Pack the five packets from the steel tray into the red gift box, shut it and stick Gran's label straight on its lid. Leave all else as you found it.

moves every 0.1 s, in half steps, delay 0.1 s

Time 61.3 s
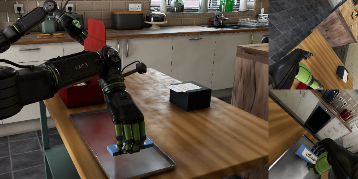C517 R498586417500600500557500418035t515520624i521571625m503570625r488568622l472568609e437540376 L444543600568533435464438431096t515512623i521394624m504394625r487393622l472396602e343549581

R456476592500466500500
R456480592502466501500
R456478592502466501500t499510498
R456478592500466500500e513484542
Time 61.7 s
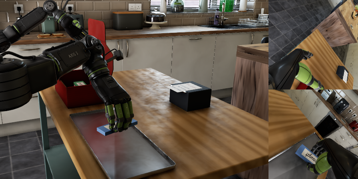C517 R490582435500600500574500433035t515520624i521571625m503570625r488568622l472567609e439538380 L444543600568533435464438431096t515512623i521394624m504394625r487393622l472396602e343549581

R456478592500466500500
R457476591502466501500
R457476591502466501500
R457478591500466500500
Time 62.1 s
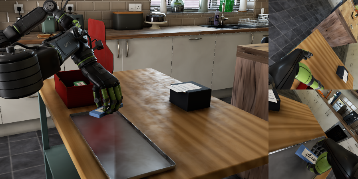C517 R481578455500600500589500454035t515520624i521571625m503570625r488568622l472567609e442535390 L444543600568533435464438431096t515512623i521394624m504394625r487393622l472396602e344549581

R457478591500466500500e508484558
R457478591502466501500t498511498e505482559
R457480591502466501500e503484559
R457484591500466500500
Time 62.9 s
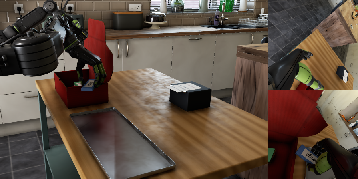C517 R462571498499600499600501505035t515520624i521571625m503570625r488568622l472567609e443531420 L444543601568533435464438431096t515512623i521394624m504394625r487393622l472396602e343549581

R462496594503470499500e485496570
R462496594501470498500e481496570
R462498594501470498500e477500572
R462500594502470501500e473502570
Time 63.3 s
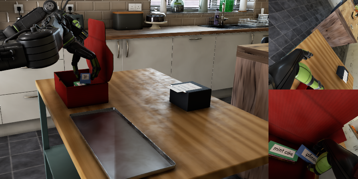C517 R455571517500600499597500525035t515520624i521571625m503570625r488568622l472567609e440530432 L444543601568533435464438431096t515512623i521394624m504394625r487393622l472396602e343549581

R466508582502472501500
R473520570503478499500
R483540546503488499500
R491556523
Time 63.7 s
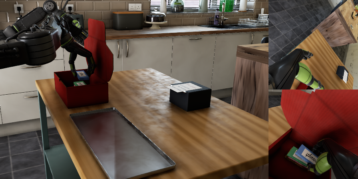C517 R448576535499600499590501543035t515520624i521571625m503570625r488568622l472567609e434533447 L443543601568533435464438431096t515512623i521394624m504394625r487393622l472396602e343549581

R499548506
R501530498
R499512497
hold
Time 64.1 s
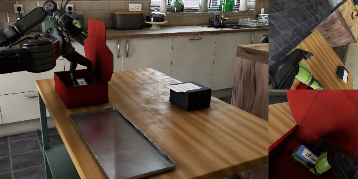C517 R448584536499600500590501543035t515520624i521571625m503570625r488568622l472567609e434537448 L444543600568533435464438431096t515512623i521394624m504394625r487393622l472396602e343549581

R498498496
hold
Rt499508499i500497500
Rt500503500i500499500m500499500r500499500
R499500497t500499500i500501500m500501500r500501500l500501500
Rt500497500i500503500m500504500r500504500l500504500
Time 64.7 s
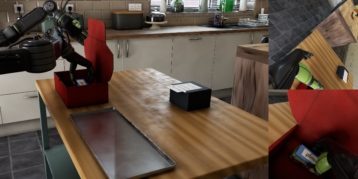C517 R448584536500600500590500543036t515519624i521571625m503570625r487568622l472568609e434538448 L444543601568533435464438431096t515512623i521394624m504394625r487393622l472396602e343549581

R499496497t500495500i500505500m500505500r500506500l500506500
R499488497t500495500i500506500m500508500r500510500l500512500
R499474495t500497500l500511500
R496446486t500499500e502468489
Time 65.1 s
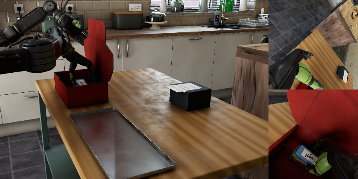C517 R448583536500600500591500543047t515514624i521577625m503577625r487577622l472577610e434538448 L444543601568533435464438431096t515512623i521394624m504394625r487393622l472396602e343549581

R494422474503502502500t500501500
R502424457509506505500m501500500
R511446444515512511500
R521464431519518515500
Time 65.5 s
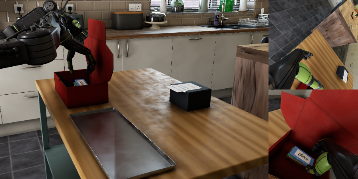C517 R448569530497600505592501540049t515515624i521578625m504579625r487580622l472582610e436531443 L443543601568533435464438431096t515512623i521394624m504394625r487393622l472396602e343549581

R526474427521520516500
R527478425522520517500e525510417
R524480426522522517500
R526480427522522517500
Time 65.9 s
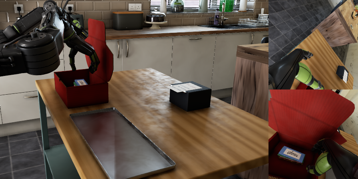C517 R454563514486596524597508524049t515515624i521578625m504579625r487580622l472582610e443533421 L444543600568533435464438431096t515512623i521394624m504394625r487393622l472396602e343549581

R527480430524520518500
R531480435524520518500
R532480440522522517500
R533480447523522516500
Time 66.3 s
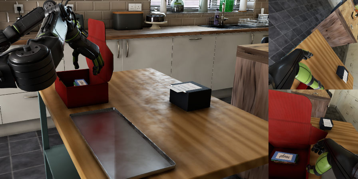C517 R460559501479588543598518511049t515515624i521578625m504579625r487580622l472582610e444538404 L444543600568533435464438431096t515512623i521394624m504394625r487393622l472396602e343549581

R533480455523520516500e495512441
R537482459522520517500
R539482465524522518500
R541482473525522517500
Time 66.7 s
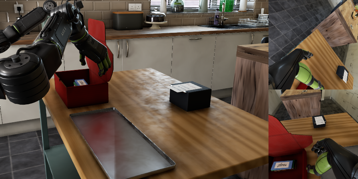C517 R467555494477578559596527501049t515515624i521578625m504579625r487580622l472582610e443540395 L444543600568533435464438431096t515512623i521394624m504394625r487393622l472396602e343549581

R543482478523522516500
R546482485522520517500
R546482492522520517500
R548482498523522516500
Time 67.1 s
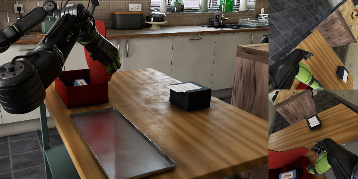C517 R477551491479563575591540492049t515515624i521578625m504579625r487580622l472582610e442543390 L444543600568533435464438431096t515512623i521394624m504394625r487393622l472396602e343549581

R547482499525522517500
R548482500525522517500
R548482500525522517500
R547482502523522516500
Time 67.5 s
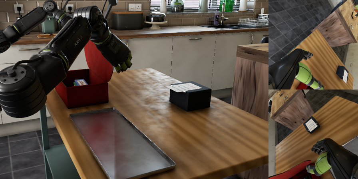C517 R488547492485546588583553486049t515515624i521578625m504579625r487580622l472582610e442545391 L444543600568533435464438431096t515512623i521394624m504394625r487393622l472396602e343549581

R544482500522520515500
R526488499513512510500
hold
hold
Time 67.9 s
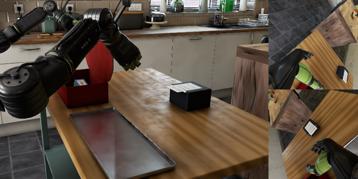C517 R496544492492534594576563484049t515515624i521578625m504579625r487580622l472582610e443546393 L444543600568533435464438431096t515512623i521394624m504394625r487393622l472396602e343549581

hold
hold
hold
R499498497
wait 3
Lt517491502i501493497m500497500
Lt548461497i502480490m500484497r499493498l499498499
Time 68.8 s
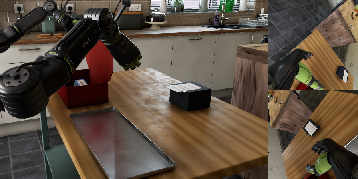C517 R496544492492534594576563484049t515515624i521578625m504579625r487580622l472582610e443546393 L444543600568533435464438431096t515512623i521394624m504394625r487393622l472396602e343549581

Lt560431479i504471482m500471491r498479491l496494496
Lt539411459i505469476m500462481r496474486l492488490
Lt500419455m500470481r496472481l491486487
Lt482449469m501484488l492487486
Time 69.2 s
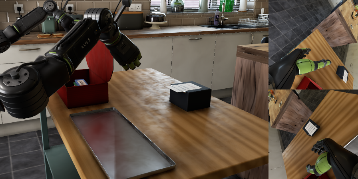C517 R496544492492534594576562484049t515515624i521578625m504579625r487580622l472582610e442546393 L444543600568533435464438431058t580435597i525364605m504359613r485371611l467389598e343549581

Lt481476486i501495494m501492493r498489489l495491490
Lt490492496
Rt501500500i500501500 Lt493496498r500498497
Rt516508501i501511500m500504501
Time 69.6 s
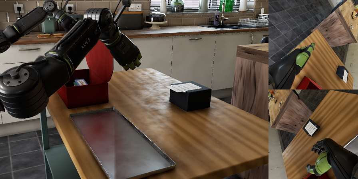C517 R496544492492534594576562484049t515515624i521578625m504579625r487580622l472582610e442546393 L444543600568533435464438431030t559398575i526360601m505346602r482356598l461380589e343549581

Rt541527494i502533495m500521502r499512500l499503499
Rt553549478i504551483m500544498r498534497l495516495
Rt538565461i505548476m500561482r496551487l491527489
Rt502567454i503529481m500547480r496549478l490533481
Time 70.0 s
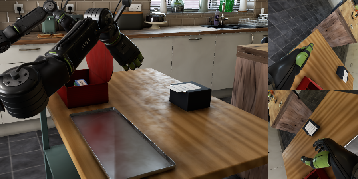C517 R496544492492534594576563484052t554537620i523609621m504600628r487593622l471586608e443546393 L444543600568533435464438431028t555396574i526360601m505346602r483355597l461380589e343549581

Rt485546467i502512490r498529482l493525481
Rt489520484i501508493m500511491r499512490l496514487
Rt492506497i501505494m500506494r499507493l498506493
R495498501m500505495e500496500 L501498491
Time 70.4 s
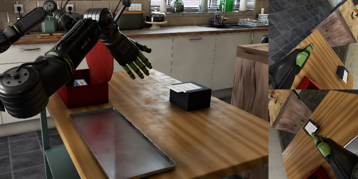C517 R496544492492534594576563484026t559602574i526640601m504647607r483640602l461620588e443546393 L444543600568533435464438431028t555396574i526360601m505346602r483355597l461380589e343549581

R480498530t496501501i500502497m500503497e503492515 L512500463
R465496561i500502497m500502498 L527502430i500497496
R458498577t499500500 L535502416
R458500577 L536506414
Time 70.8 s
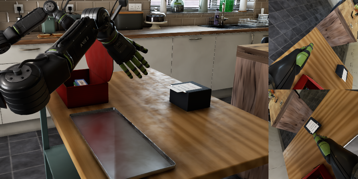C517 R492544499492534594577562484029t555604575i527642599m504653602r482645597l460622585e443545396 L447543593568533435464438430028t555396574i526360601m505346602r483355597l461380589e344551580

R457498574 L534504413
R458498568 L532502417
R469498546 L519500444
R481498521 L505498468
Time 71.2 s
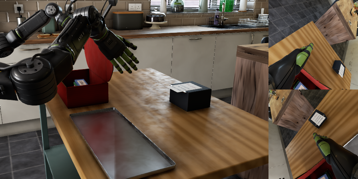C517 R484544515492534594577562484029t555604575i526641600m504653602r482645597l460622585e444545408 L455545575568533435464438430028t555396574i526360601m505346602r483355597l461380589e348554578

R485496505 L496496479
R483498502502500501500l500500501 L494496478l499498497
R478498501e500496496 L491498476
R472498505l500499502e501496498 L488498472l499499498e491502504
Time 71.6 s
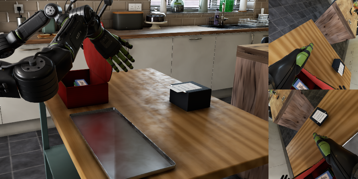C517 R480545518493534594576562483029t555604575i526641600m504653602r482645597l460625582e444544410 L454545571568534435465438430028t555396574i526360601m505346602r483355597l461377586e348555578

R464496507l501497504 L486496469l499500499
R460496509l501496505 L485496466
R463500511l501495506 L487500467l499500498
R467500513 L489500466l499500498
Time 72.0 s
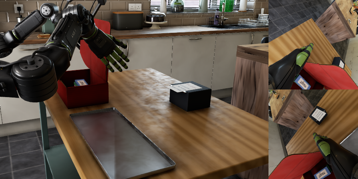C517 R474544518492534594577562483029t555604575i526641600m504653602r482645597l460624584e444544409 L451544566568535435464439430028t555396574i526360601m505346602r483355597l460377585e345555579

R470500520502502501500 L499500462l499499497
R473500526502504501500 L506502462497498498500l499499496
R477500533502506501500 L511500460497494498500l499498495
R479498536502508501500 L515498458498492499500l499498495
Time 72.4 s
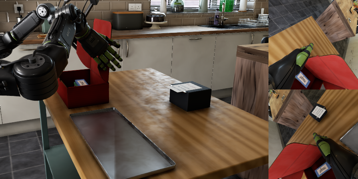C517 R469544522494535594576562482029t555604575i526641600m504653602r482645597l461622586e444543412 L450545560569534436465438430028t555396574i526360601m505346602r483355597l460376585e346556579

R478498543503508499500l499499500 L518496453500492500500l500501499
R477498544503506499500l499499500 L522496450500494500500l500501500
R483498529t499501500 L515498467l500501501
R485498519t501499501i500501498l500498503 L509498477t502501501i500498497l500501502
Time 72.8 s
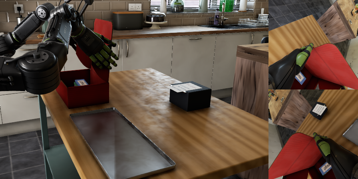C517 R466544529500535594575562477028t555604573i527642599m504653602r482647595l460623584e443542421 L454545552572535440470438427028t555396573i526358599m505346602r483354596l459375580e351556577

Rt500499502i500500499l500498503 Lm500503503l501501503
Rt500499503i501500499r501497504 Lt501502503m499503503l501502504
Ri501500498 Lt499501503i501499498m499502501l501502504
Rt500498504i501500498r501496504 Lt499502504m499499498r499503504l501503504
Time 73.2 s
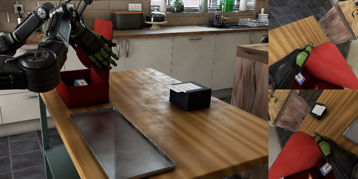C517 R466544530502535594575561475028t556605572i527644597m504653602r482647594l460623585e443542422 L454545552573535442471438427027t556395572i526357598m505348604r483353595l459375581e351556576

Rt501498504i500500498r500497504 Li501499497m500498497l501503504
Rt500498504i500500498r500496505 Lt500502504i500499497m500498498l501503504
Ri500500498r500494506 Lt500503505i500500497r500504505
Rt499498504i501500497r500496504 Lr500505506l501502504
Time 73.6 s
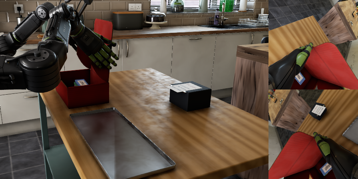C517 R466544530502535594575561475028t556605572i527644597m504653602r482647595l460623585e443542422 L454544552574535442472438427028t555395573i527356597m504346601r482353595l459376583e351555576

Rt500498504i501501496r500495505 Lt500503505i500499497l502502504
Rt500497505r501494506 Li500500501
Rt500497505i499500500 Lt501503505i500500501l502503504
Ri499499503 Lt501504506i500501503l502505505
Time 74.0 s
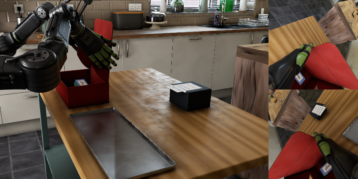C517 R466544530502535594575561475028t556605572i527644594m504653602r482647594l460623585e443542422 L454544552574535442472438427029t555395573i527355594m504346601r482353595l460376585e351555576

Rt500497506r501493508 Li500500501r499505506l501502502
Ri500499502r501493509
R485498514 Li500500499
Rt499497506 Li500498498r500504505l500501500
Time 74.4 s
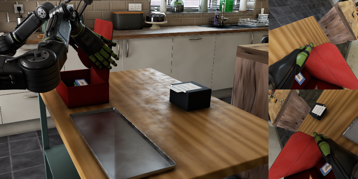C517 R466544530502535594575561475029t556604573i527643597m504653602r482647595l460623585e443542422 L454544552574535442472438427029t555396574i527357598m504346601r482354596l461378586e351556576

Rt500496506r501492508 Li500501500l500500499
R481500512 L501500478i500498497r500505505
R470500504r501492508 L490500473498508496500i500500499r500506506l500501501
R461502496507492495500t499496506r500492509e503506483 L478502471501508491500t501504506i500500499e498508499
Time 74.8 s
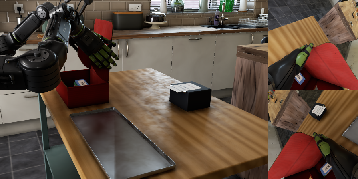C517 R466544529502535594575561475029t556604574i527643597m504653602r483646596l460623585e443542421 L454544552574535442471438427029t555396574i527356596m504346601r483354596l461378585e350556577

R451508493512494484500t499497505 L469508466507506481500i500501501r499506506e461528512
R447514492515494474500 L464514463511506469500r499506506
R444518493517492471500e498556483 L462518462512508468500r499506506l500501502
R447522495517492471500t499498503e494572490 L465522464514508469500t501504505
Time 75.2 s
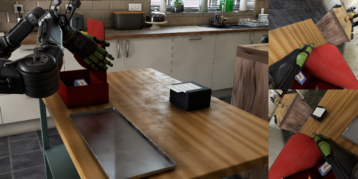C517 R459546526507528596584550479030t556603576i527643597m504653602r484645598l460622586e444548415 L447546549579527444463449422030t557397575i527357597m504346601r483355597l461378586e338563580

R450526494519492472500r498493506e489580491 L470526464514506469500l500501501
R452528495517492471500t499499503r498494506e484584491 L470528464512506468500l499499499
R454530496517494471500t501498503r497493506l499499501e480588491 L471530467512508468500t499503505
R455534497516492472500t500498503e473588491 L472532468514508469500t499502504
